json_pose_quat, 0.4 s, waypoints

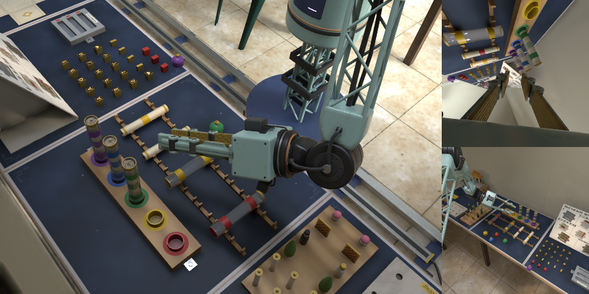R 877 249 183, 40 -85 -34, 84 19 51, 37. Base. Camera 1202 711 896, -43 -43 -79, -75 66 5
{"arm": {"position": [0.877, 0.249, 0.183], "rotation": [0.551, 0.616, 0.541, -0.159], "gripper": 0.037}, "base": [0.000, 0.000, 0.000]}

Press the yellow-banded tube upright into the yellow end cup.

{"arm": {"position": [0.842, 0.246, 0.163], "rotation": [0.408, 0.810, 0.404, -0.119], "gripper": 0.041}}
